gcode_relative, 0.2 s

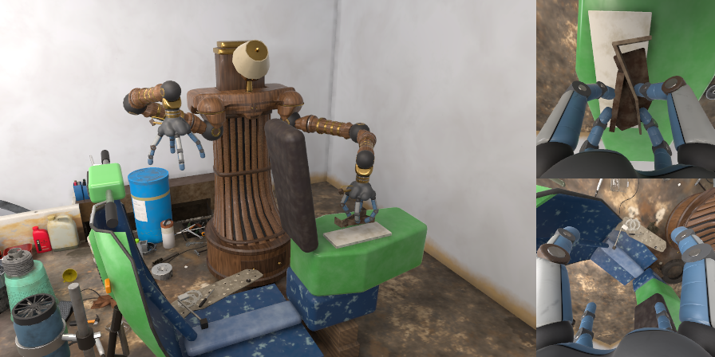R 560 -519 819, 0 0 -100, 1 100 0, 195, tips 0 -110 179, 109 0 179, 0 109 179, -109 0 179. L 835 232 514, 1 -5 -100, -69 -72 3, 55, tips 0 33 176, 30 -7 175, 5 -42 175, -44 4 176. Camera 2182 -771 1390, -85 35 -39, 38 92 0

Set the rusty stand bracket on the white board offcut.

T2 G91 G1 X13.7 Y0.0 Z-6.0 A0.0 B0.0 C0.0 S40.2
